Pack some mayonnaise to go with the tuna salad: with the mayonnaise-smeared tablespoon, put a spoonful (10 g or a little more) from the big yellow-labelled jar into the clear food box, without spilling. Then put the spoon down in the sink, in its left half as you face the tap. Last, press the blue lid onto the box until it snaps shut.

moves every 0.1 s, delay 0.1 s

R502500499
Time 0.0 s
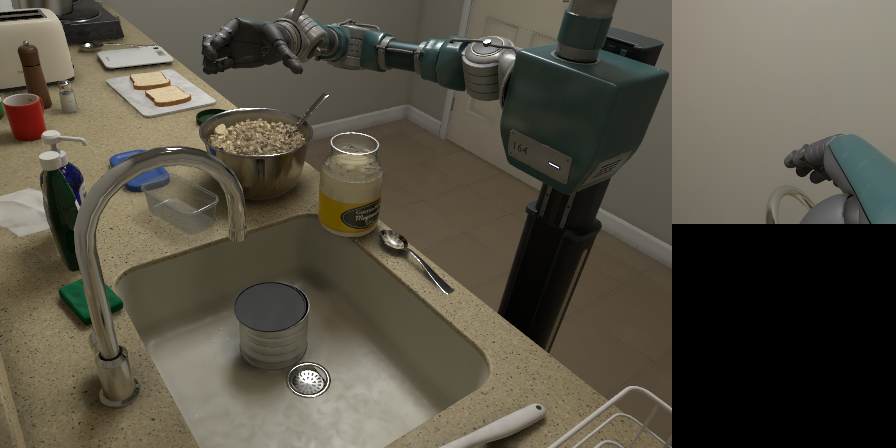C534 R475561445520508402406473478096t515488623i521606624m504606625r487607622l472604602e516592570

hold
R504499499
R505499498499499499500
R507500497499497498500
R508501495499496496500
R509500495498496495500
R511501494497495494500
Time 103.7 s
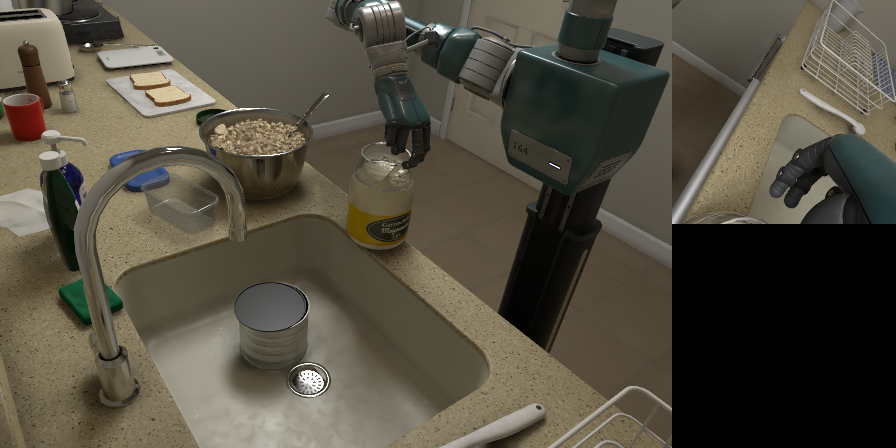C534 R537609472498600505549505413034t515523625i524571625m506571625r490540566l479539559e517570570

R499498502493492495500t500483500i500516500m500517500
R499498501493492494500i500512500
R499498501493492494500
R498498501493492494500
R498499502493492494500
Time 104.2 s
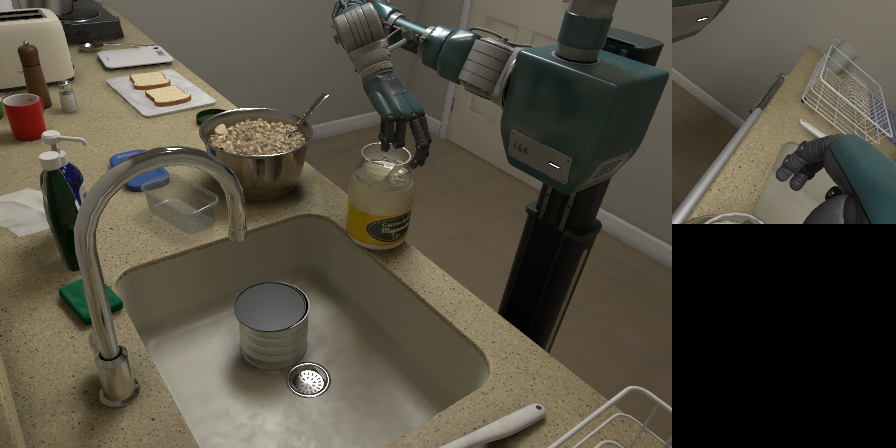C534 R536608473509599493561489421067t515506625i524587625m506588625r490540566l479539559e519575574

R498499502493492495500
R499498501493492495500
R499498501493492494500
R498499501493492494500
R498499501493492495500
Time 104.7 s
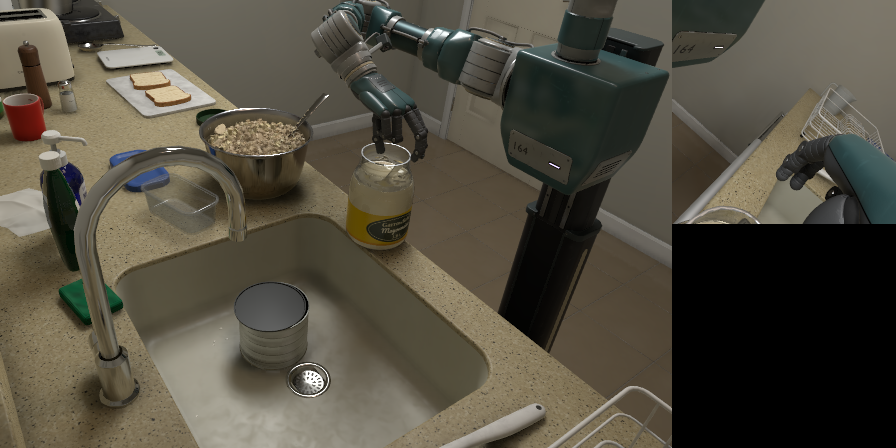C534 R534607474521596482569472434067t515506625i524588625m506588625r490540566l479539559e519577575

R499499501494492495500
R500501500495494496500
R502504499496496497500
R504507498
R506509497
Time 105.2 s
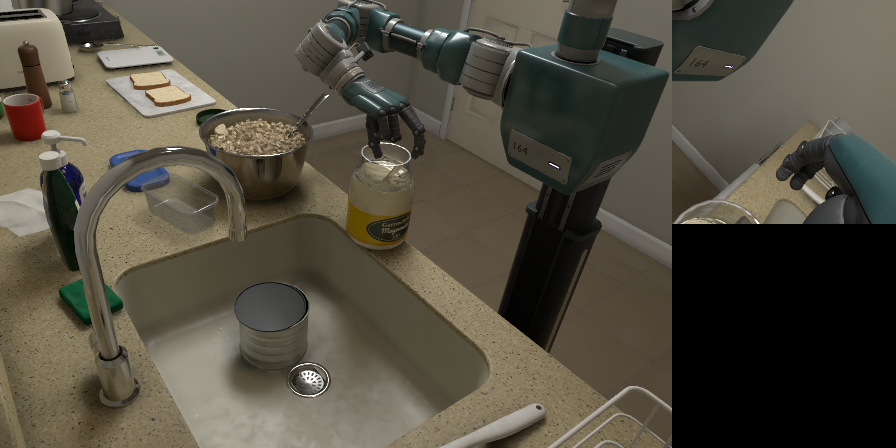C534 R534608473530593477573462443067t515506625i524588625m506588625r490540566l479539559e519579574

R506510496
R506510496
R506510496
R506510496e500497499
R506510497e500498500
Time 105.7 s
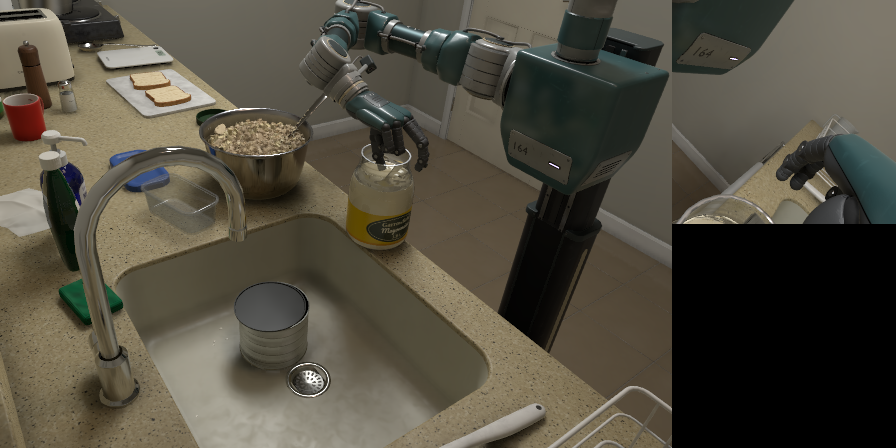C534 R537614472530593477573462443067t515506625i524588625m506588625r490540566l479539559e518579573

R505508497500500500500
R505507498
R505504499
R506501502
R506499504
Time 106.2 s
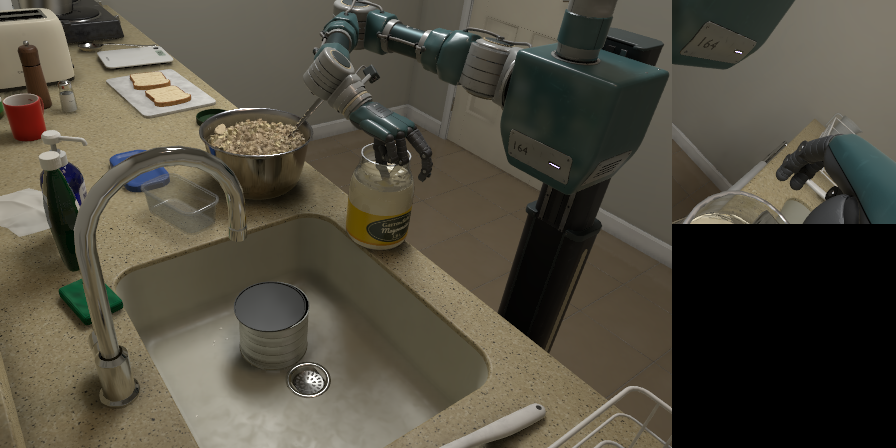C534 R539617471530593477573462443067t514505625i524588625m506588625r490540566l479539559e518579573

R505498505
R505498505t501500500
R504498505
R504498505
R504498505
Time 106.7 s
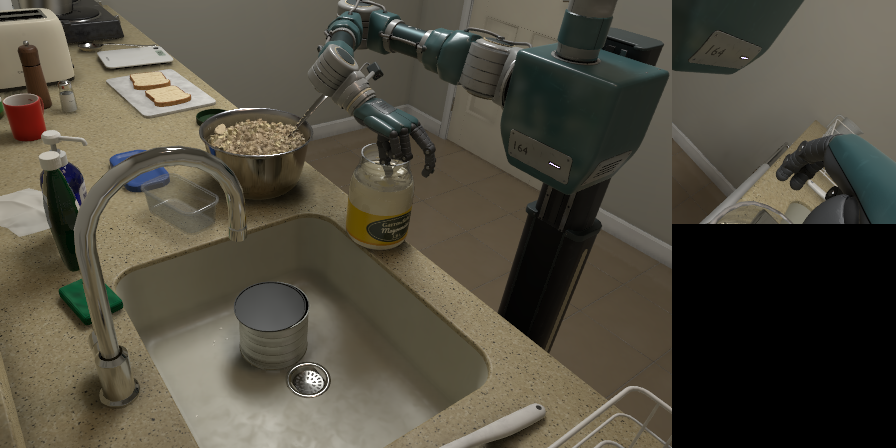C534 R540616474530593477573462443067t515505625i524588625m506588625r490540566l479539559e520580576

R503498505
R503498505
R503499505
hold
hold
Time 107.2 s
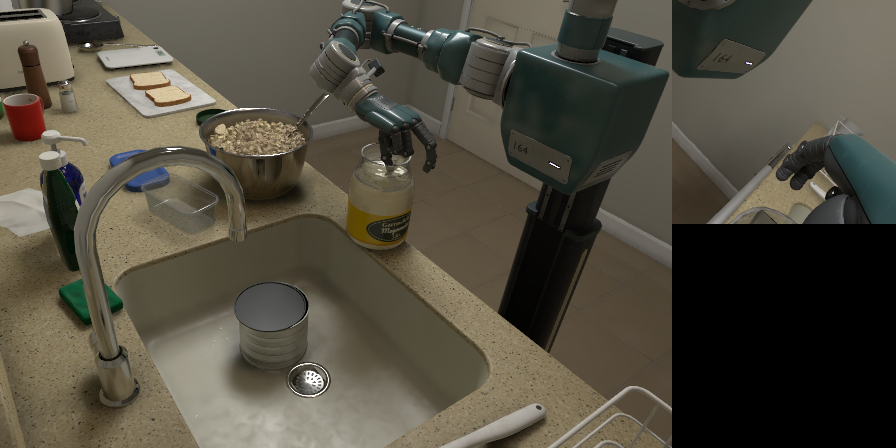C534 R541616477530593477573462443068t515505625i524588625m506588625r490540566l479539559e522580578

hold
hold
hold
hold
hold
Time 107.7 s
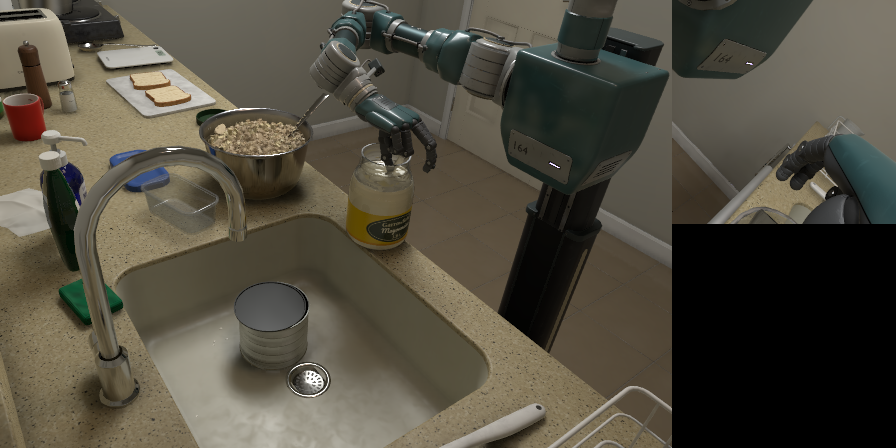C534 R541616477530593477573462443068t515505625i524588625m506588625r490540566l479539559e522580578

hold
hold
hold
hold
hold
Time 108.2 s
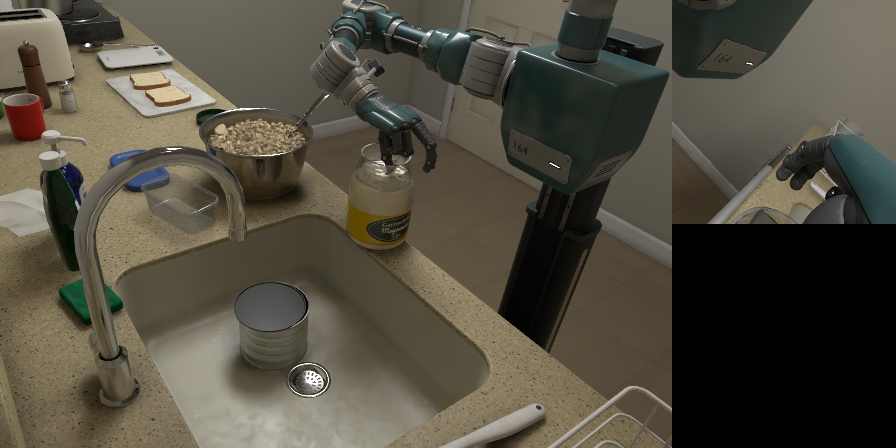C534 R541616477530593477573462443068t515505625i524588625m506588625r490540566l479539559e522580578

hold
hold
hold
hold
hold
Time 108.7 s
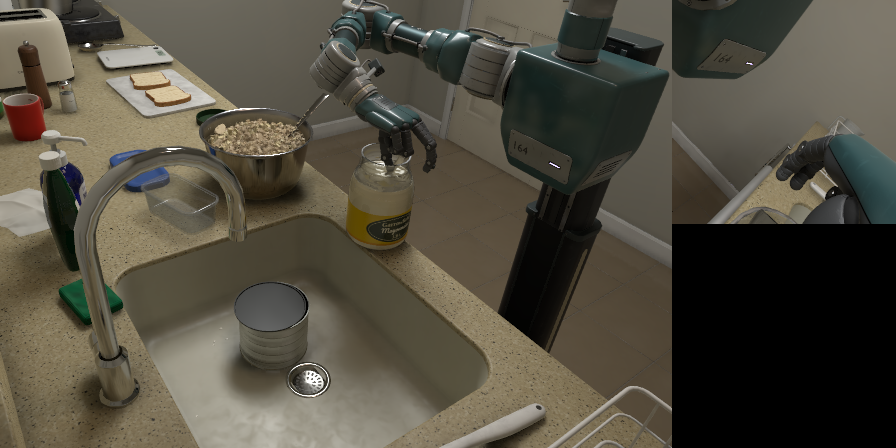C534 R541616477530593477573462443068t515505625i524588625m506588625r490540566l479539559e522580578

hold
hold
hold
hold
hold
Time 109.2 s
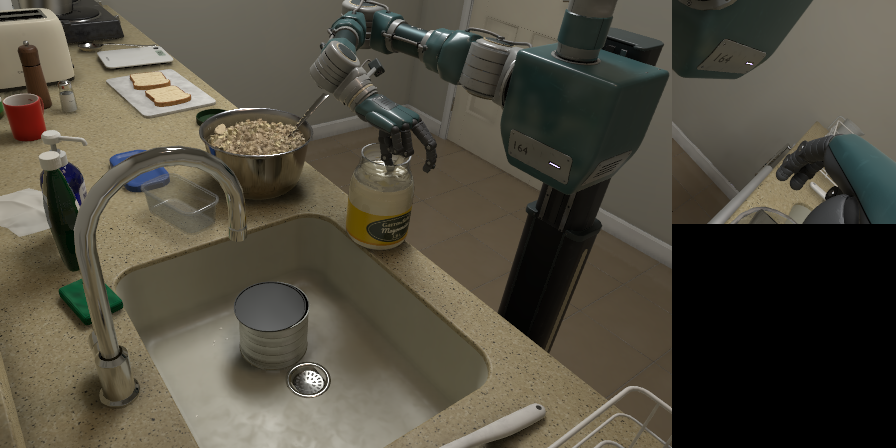C534 R541616477530593477573462443068t515505625i524588625m506588625r490540566l479539559e522580578

hold
hold
hold
hold
hold
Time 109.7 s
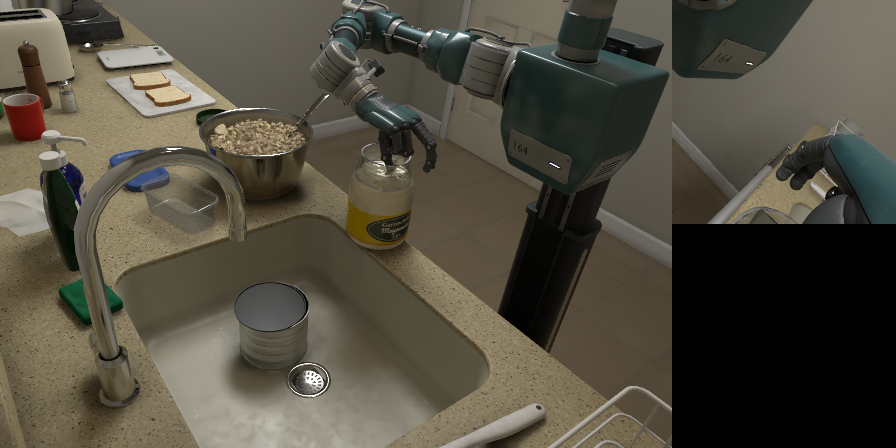C534 R541616477530593477573462443068t515505625i524588625m506588625r490540566l479539559e522580578

hold
hold
hold
hold
hold
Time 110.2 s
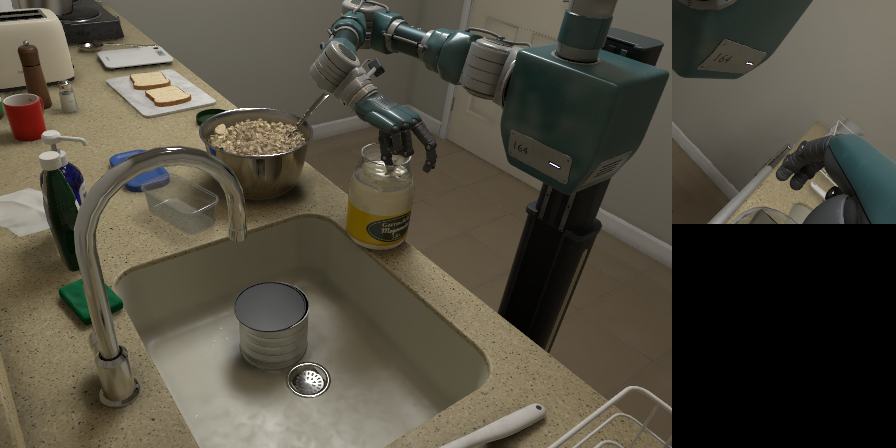C534 R541616477530593477573462443068t515505625i524588625m506588625r490540566l479539559e522580578

hold
hold
hold
hold
hold
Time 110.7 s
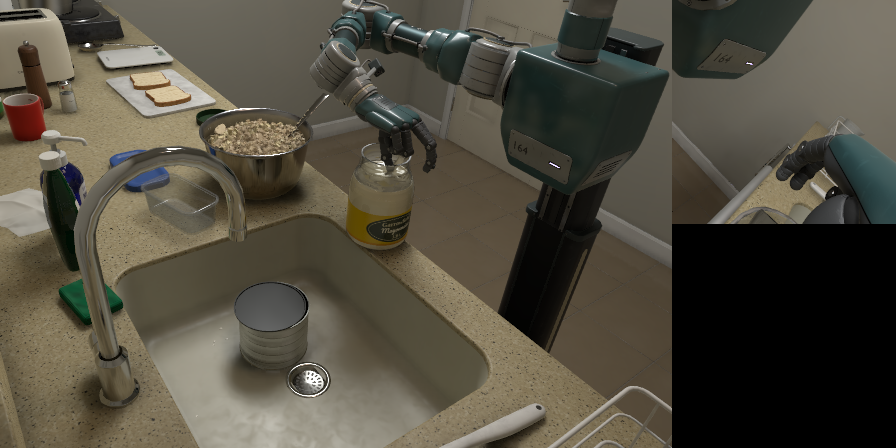C534 R541616477530593477573462443068t515505625i524588625m506588625r490540566l479539559e522580578

hold
R502496499
R503494498
R504492497
R504492496
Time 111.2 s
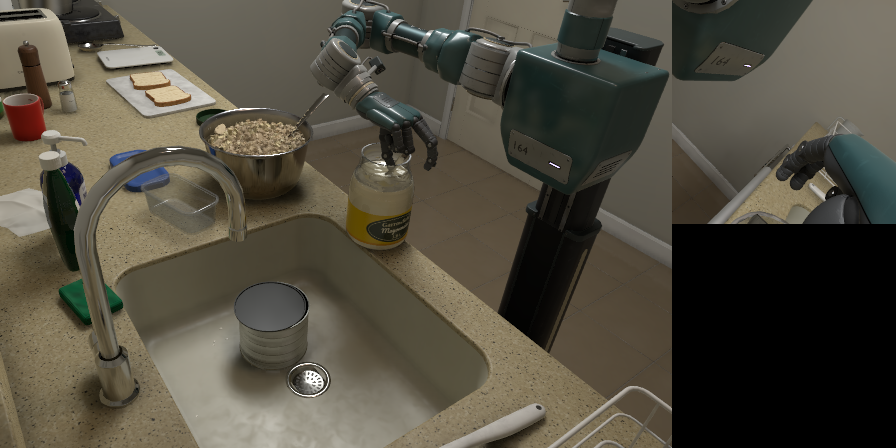C534 R541614476530593477573462443068t515505625i524588625m506588625r490540566l479539559e522580578

R504492496
R504492496
R504493497
R504494497
R504494497
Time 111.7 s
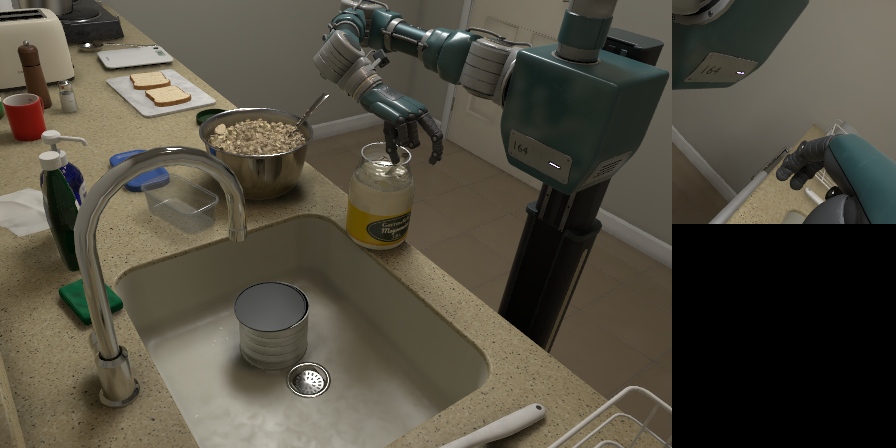C534 R543610474530593477573462443068t515505625i524588625m506588625r490540566l479539559e521579576

R505495497
R506496498
R507497498
R508498500
R508499501
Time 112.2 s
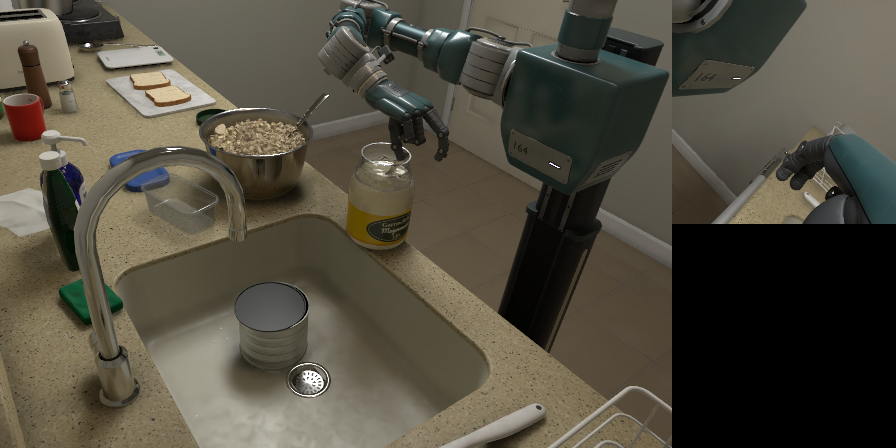C534 R545608474530593477573462443068t515505625i524588625m506588625r490540566l479539559e520579576

R505499502
R501499503
R498498504
R497498504
R497498504
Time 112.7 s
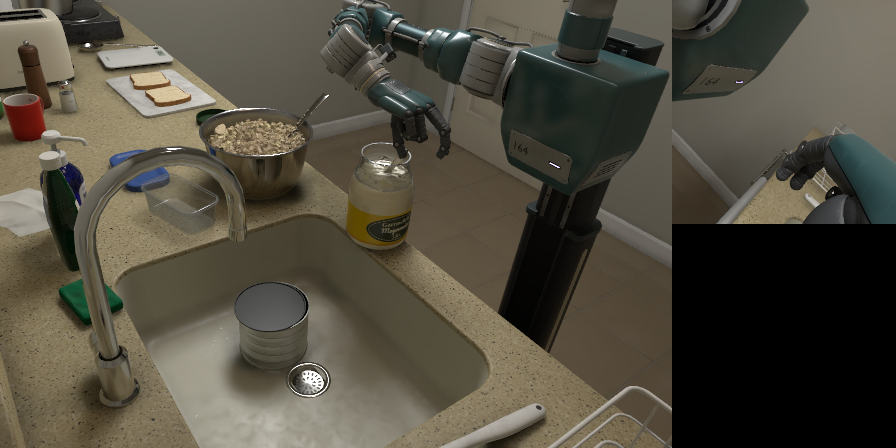C534 R545608476530593477573462443067t515505625i524588625m506588625r490540566l479539559e522579577

R497498504
R497498504
R497498504
R497498503
R497498503
